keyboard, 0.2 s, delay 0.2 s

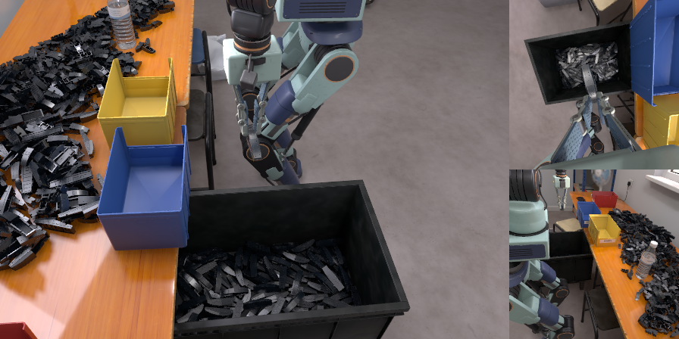R 3 572 655, 0 100 0, -98 0 -20, 13. Camera 1431, 1 73 68, 100 -2 0

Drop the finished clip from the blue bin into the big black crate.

> d5 f47 w2 q2 x13
